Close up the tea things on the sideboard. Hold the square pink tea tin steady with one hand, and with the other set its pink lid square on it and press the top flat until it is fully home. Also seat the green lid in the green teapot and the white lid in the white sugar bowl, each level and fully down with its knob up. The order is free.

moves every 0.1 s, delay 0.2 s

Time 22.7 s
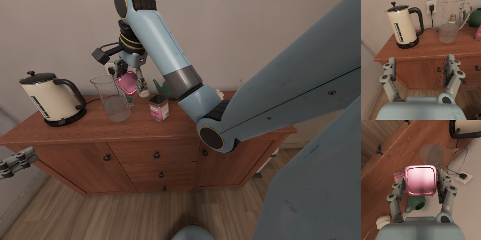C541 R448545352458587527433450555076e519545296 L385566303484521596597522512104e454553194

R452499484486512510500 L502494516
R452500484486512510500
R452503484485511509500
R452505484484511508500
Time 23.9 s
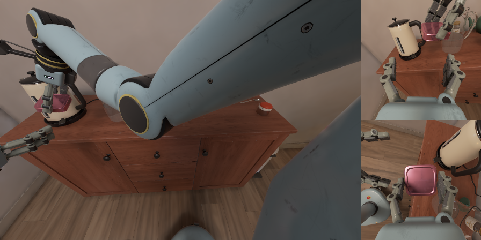C541 R391557333442582496478489597076e488523293 L386563311481517597596526514104e455551201

R489514497495504501500
R497506500
hold
hold
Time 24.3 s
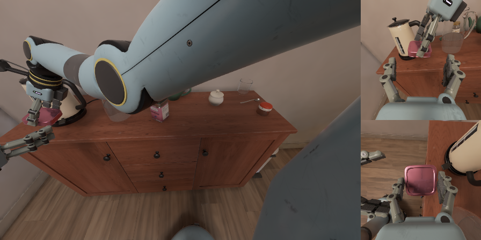C541 R382565330441580491485500599076e485518295 L386563311481517597596526514104e455551201

hold
hold
L497501510500500499500
L493502521499501498500
L491503531499501497500
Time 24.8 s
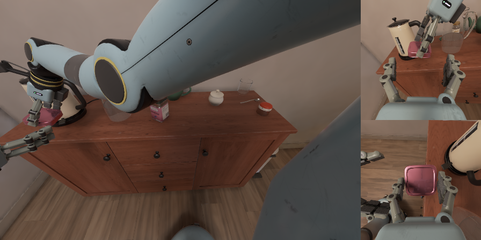C541 R382565330440580491485500599076e485518295 L386563311481517597596526514104e454551202

L492504533
L494505531
L496504526
L497504520
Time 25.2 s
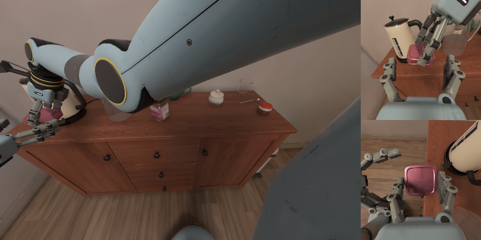C541 R382565330441580491485500599076e485518295 L382565323483518597597523513104e447545212

L498502516
L499501509
hold
hold
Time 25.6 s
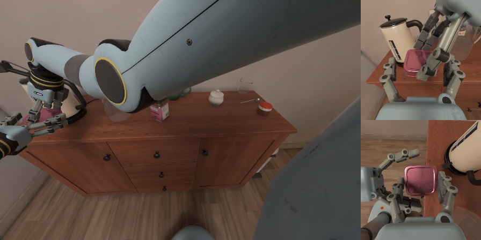C541 R382565330441580491485500599076e485518295 L381566331483518597596523513104e444540218

hold
hold
L500500500500500499460
L500500500500500500460
L500499500500500500460
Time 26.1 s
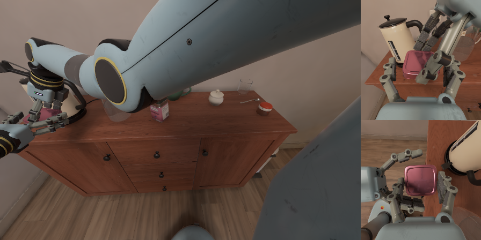C541 R382565330441580491485500599076e485518295 L381566332482518597597522513104e444540218

L501499499500500500460
L501499499500500500460
L500499500500500500490
L500499500500500500490
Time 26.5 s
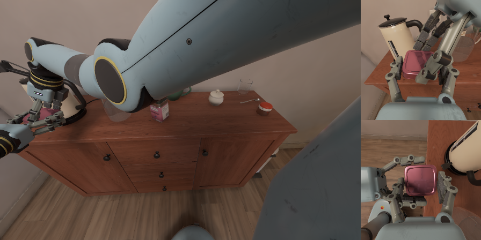C541 R382565330440580491485500599076e485518295 L381566332483518597597522513081e444540218

L500499499500500500490
hold
hold
hold
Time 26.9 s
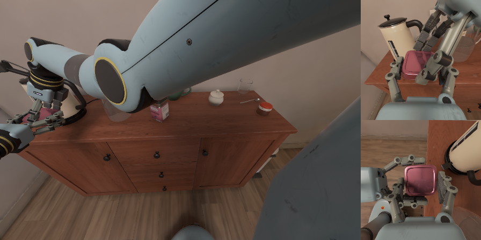C541 R382565330441580491486500599076e485518295 L381566332482518597597522514079e444540218

hold
R501500501501500500520
hold
hold
hold
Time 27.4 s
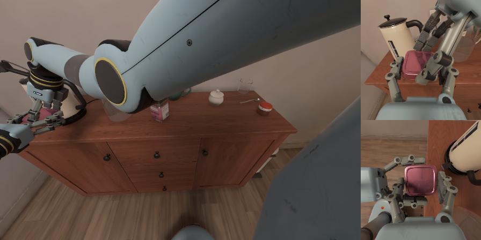C541 R382565330441580492486500599089e485518295 L381566332482518597597522513079e444540218

R500499499 L501500500
hold
hold
hold
R508489501
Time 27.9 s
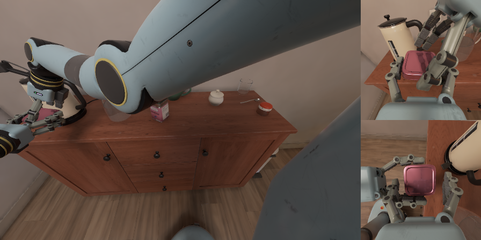C541 R382565330441580492486499599097e485518295 L381566332483518597597522513079e444540218

R518478501499499501508
R532473500498498504500
R543476497497498508500
R553484495497497512500
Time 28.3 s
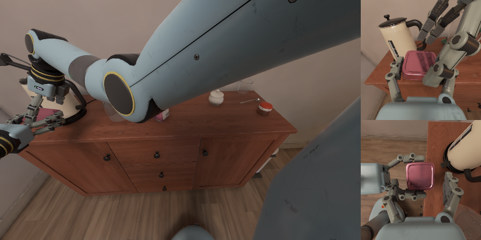C541 R388558331439578491485500599103e490525293 L381566332482518597597522513079e444540218

R556488494496497516500
R558492495496497518500
R558492498496498519500 L501499499500501500500
R558493501497501520500 L504497495500505499500
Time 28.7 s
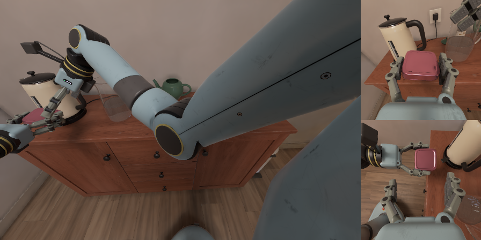C541 R410553329425564486482501598104e510543289 L381566332483518597597522513079e443540218

R559494503498503520500 L508494489499509498500
R559496505499505520500 L512491483499514497500
R559497508500507519500 L515489481499518497500
R559500512500510518500 L515489480499520496500
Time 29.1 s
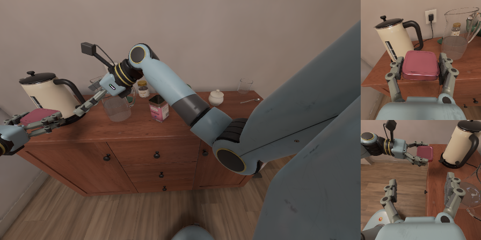C541 R436550330409539489487498599104e542553289 L384564327497520598598519499079e442541215

R558503516500512516500 L515489481499521496500
R557507519500515514500 L515490482499521496500
R555511522501516512500 L514490482499521496500
R553516525501517510500 L514490482498521496500
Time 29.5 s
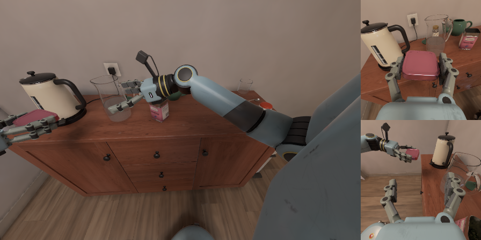C541 R456551336402521502502496600104e577549290 L389561320521521595596515475079e436540212

R550522528501518507500 L513490482498521496500
R545529531500518504500 L513490483499520496500
R540534532499518501500 L513490482499520496500
R533540534498517499500 L513490481498520496500
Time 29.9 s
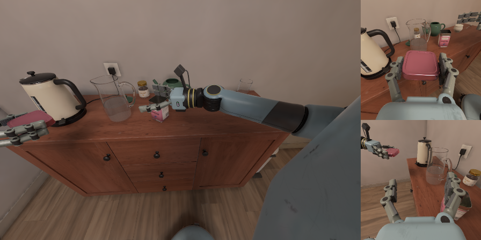C541 R475559346404511524524497597104e596540289 L395557313547521585586509450079e428535212

R526545535497516497500 L513489480498520496500
R517549535497515496500 L514489479498520496500
R511549533497513495500 L515488478499520496500
R506543527497510495500 L513489480499518496500
